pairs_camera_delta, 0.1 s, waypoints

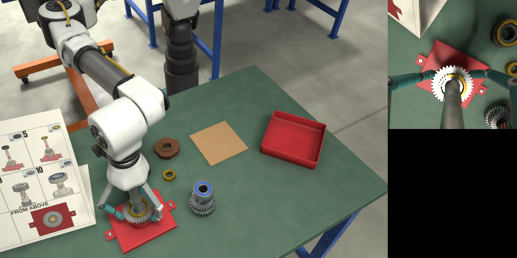R -131 190 779, 1 67 74, 90 -34 29, 68, tips 0 -41 199, 35 21 199, -35 20 199. Base. Camera 765, -1 -67 -75

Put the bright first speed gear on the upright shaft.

position x=+0 y=-2 z=-1 rotation rx=+0.3 ry=+0.0 rz=-0.2 grip=+3 thumb thumb_x=+0 thumb_y=-3 thumb_z=+0 index index_x=+1 index_y=+1 index_z=+0 middle middle_x=-2 middle_y=+1 middle_z=+0 | base forward=+0 left=+0 turn_left=+0.0
